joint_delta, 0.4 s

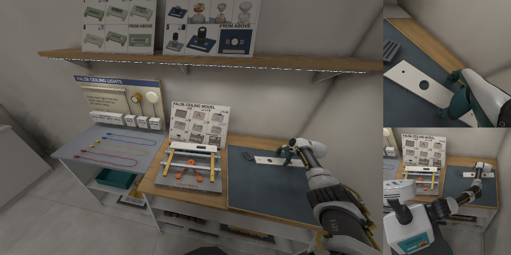R joints 25 57 46 60 -51 -15, 420 -729 843, 1 2 -100, 92 -40 0, 69, tips 15 5 124, 24 89 126, 6 89 126, -10 40 66, -21 39 60. Torso joints 353. Base. Camera 91 -34 1469, 77 -25 -59, -30 -95 1

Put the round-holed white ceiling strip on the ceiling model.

R536477441492517454500t500500500i500500500m500500500r500500500l501500500 B500500500
